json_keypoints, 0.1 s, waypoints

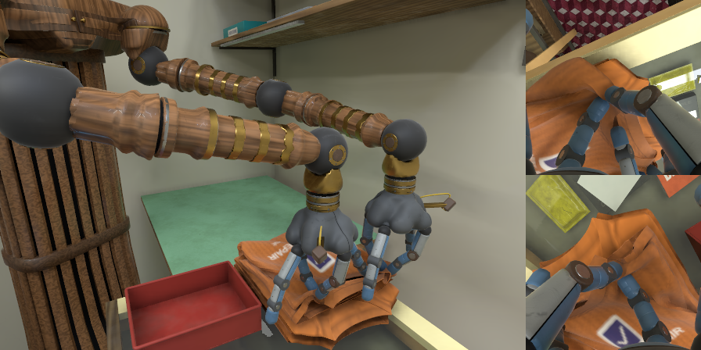R 784 -34 973, 0 0 -100, -89 46 0, 1, tips 0 1 175, 116 0 177, -1 22 176, -126 0 173. L 892 117 973, 0 0 -100, 97 -23 0, 0, tips 0 0 176, 115 0 177, 1 -20 176, -115 0 177. Base. Camera 969 -572 1377, -48 83 -28, 87 49 -3
{"right": {"points": [783.6, -34.2, 1093.2, 793.2, -38.9, 973.2, 774.2, -29.0, 973.2], "thumb": [0.0, 1.1, 175.1], "index": [115.8, 0.0, 176.9], "middle": [-0.9, 22.2, 176.2], "ring": [-125.8, -0.1, 173.1]}, "left": {"points": [892.0, 116.5, 1093.4, 901.5, 114.4, 973.4, 882.0, 118.9, 973.5], "thumb": [0.0, -0.5, 175.6], "index": [115.2, -0.1, 177.4], "middle": [0.7, -19.9, 176.2], "ring": [-115.3, -0.2, 177.2]}, "base": [0.0, 0.0, 0.000]}

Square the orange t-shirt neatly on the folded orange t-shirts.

{"right": {"points": [787.9, -30.1, 1091.9, 795.6, -34.1, 971.8, 777.9, -24.9, 972.0], "thumb": [0.0, 11.1, 167.9], "index": [116.4, 0.0, 176.1], "middle": [-0.3, 5.8, 166.8], "ring": [-129.3, -0.1, 170.2]}, "left": {"points": [896.4, 121.0, 1091.5, 905.4, 120.2, 971.4, 886.0, 124.7, 971.6], "thumb": [0.0, -9.5, 168.7], "index": [116.1, -0.1, 176.8], "middle": [-0.2, -2.6, 166.2], "ring": [-115.9, -0.2, 177.5]}, "base": [0.0, 0.1, 0.000]}
